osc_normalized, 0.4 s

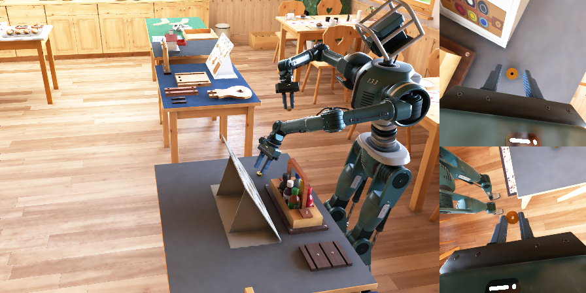R 349 -281 1065, 0 48 -88, 100 1 0, 24. L 574 2 892, 45 13 -88, 26 -97 -1, 45. Base. Camera 1097 1603 1904, -18 -86 -47, -98 20 1

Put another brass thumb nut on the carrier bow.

[0.000, 0.000, 0.000, 0.000, 0.000, 0.000, 1.00, -0.018, -0.005, -0.036, 0.009, -0.010, 0.000, 0.18, 0.000, 0.000, 0.000]
